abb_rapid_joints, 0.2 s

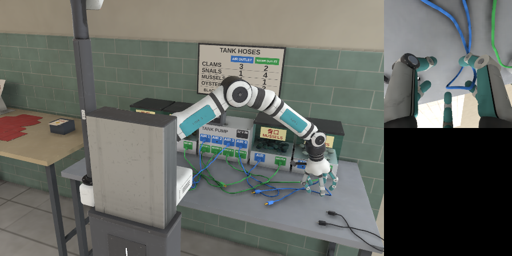R joints 57 48 76 2 40 1, 450 -601 74, 16 -22 -96, 48 -83 27, 78, tips 0 -48 147, 45 -15 147, 27 38 147, -28 38 147, -44 -15 147. Torso joints 619. Base. Camera -838 -469 751, 88 32 -34, 35 -94 2
MoveAbsJ [57.4,48.2,76.1,1.6,39.6,1.4], vmax, fine, tool0;
g_MoveTo 78.1;
Set_thumb [0.0,-47.8,146.8];
Set_index [44.7,-14.6,147.0];
Set_middle [27.4,37.9,147.1];
Set_ring [-27.5,37.7,146.8];
Set_little [-44.2,-14.5,146.9];
Set_torso [619.4];
Set_base [0.0,0.0,0.0];

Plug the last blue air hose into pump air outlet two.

MoveAbsJ [57.1,49.7,75.3,1.5,38.8,1.8], vmax, fine, tool0;
g_MoveTo 90.5;
Set_thumb [0.0,-53.0,146.8];
Set_index [50.3,-16.3,146.9];
Set_middle [31.5,43.2,147.0];
Set_ring [-31.6,43.0,146.8];
Set_little [-50.2,-16.7,146.9];
